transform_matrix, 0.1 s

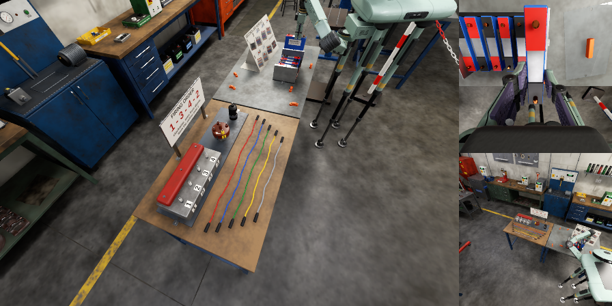R 548 -50 246, 0 0 -100, -35 -94 0, 27. Base. Camera 938 1493 947, 8 -57 -82, -100 -5 -7
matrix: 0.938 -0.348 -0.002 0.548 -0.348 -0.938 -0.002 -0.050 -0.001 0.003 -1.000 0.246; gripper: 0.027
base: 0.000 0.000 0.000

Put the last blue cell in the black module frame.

matrix: 0.938 -0.348 0.002 0.550 -0.348 -0.938 -0.005 -0.049 0.004 0.004 -1.000 0.241; gripper: 0.017
